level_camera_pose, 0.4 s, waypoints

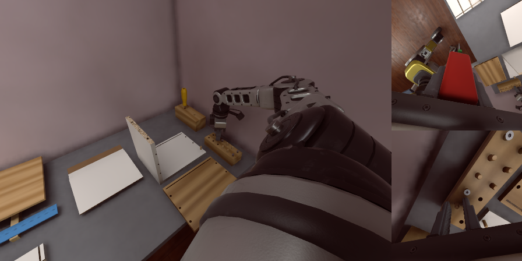R 105 529 593, 0 100 0, -7 0 -100, 22. L -265 111 35, 16 99 -1, 7 0 100, 42. Base. Head -55 40. Camera 1349, 0 64 77, 100 0 0
R526632398500600500493500400022 L434528259516599499507500600042 B500500500 E500500

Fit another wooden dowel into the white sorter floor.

R526631398500600500492500400000 L434528259516599499507500600032 E501500
